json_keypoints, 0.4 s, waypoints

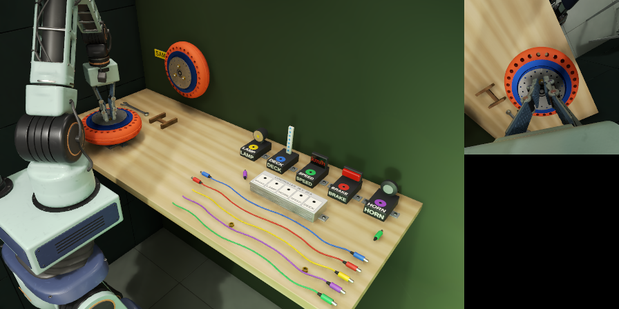R 378 335 996, 0 0 -100, -96 28 0, 12. Base. Camera -281 -752 1621, 65 53 -55, 64 -77 1
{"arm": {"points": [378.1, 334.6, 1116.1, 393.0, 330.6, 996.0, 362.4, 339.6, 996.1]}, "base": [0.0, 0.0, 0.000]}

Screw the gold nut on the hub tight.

{"arm": {"points": [379.3, 334.7, 1116.2, 382.0, 325.2, 996.2, 375.2, 344.1, 996.2]}, "base": [0.0, -0.1, 0.000]}
